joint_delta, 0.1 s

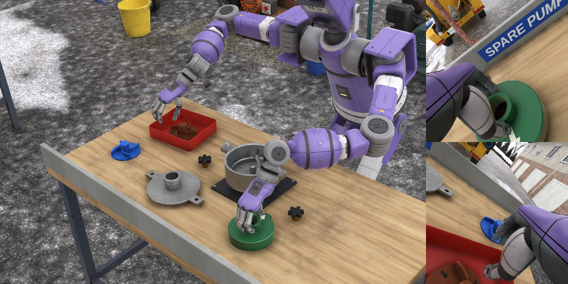R joints 119 94 -101 118 -142 45 -121, 499 -444 87, 22 -13 -97, 95 -19 24, 46, tips 15 16 124, 21 77 126, 4 77 126, -13 78 122. L joints 105 29 -74 72 48 -65 46, 697 143 53, 0 0 -100, -100 0 0, 48, tips 15 -15 124, 22 -79 125, 4 -78 126, -13 -71 121. Torso joints 356. Base. Camera 1634 1051 1200, -56 -62 -55, -70 71 -8

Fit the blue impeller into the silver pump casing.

R485425499427406524641500t500500500i500500500m500500500r500500500 L501501501502501498500485t502467491i498520496m501513497r500500500 B500500500
